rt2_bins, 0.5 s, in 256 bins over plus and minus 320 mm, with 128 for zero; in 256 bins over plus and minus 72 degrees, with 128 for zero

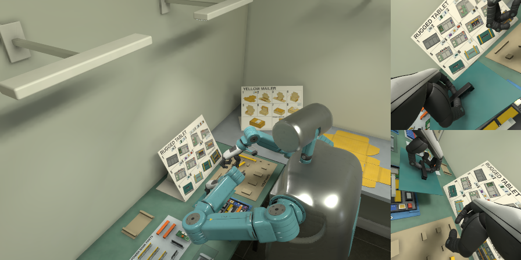R 462 -190 109, -1 0 -100, 82 57 -1, 8, tips 18 30 106, 18 64 108, 7 43 74. L 434 27 93, -1 0 -100, -100 0 1, 2, tips 17 -34 106, 19 -58 108, 6 -45 63. Base. Camera -53 922 1145, 46 -70 -55, -84 -54 -2

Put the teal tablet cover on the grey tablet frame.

0 128 128 128 128 128 128 233 128 128 128 128 128 128 128 128 128 128 128 128 128 128 128 255 129 128 128 128 128 128 128 128 128 99 126 128
